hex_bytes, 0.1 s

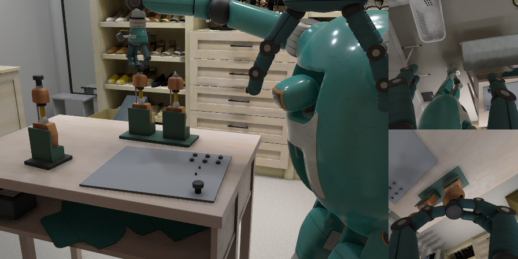R -202 200 1349, 0 100 0, -63 0 78, 20, tips 0 -19 128, 12 17 130, -12 18 130. L 142 85 417, 1 100 0, -87 1 49, 126, tips 0 75 145, 12 -74 147, -12 -74 147. Base. Camera 466, 0 31 95, 100 0 0

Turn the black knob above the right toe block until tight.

7FC7FD8018007FFA99F5E800800800800800800800800800800800800800800800000800800800800800800800800800800800800
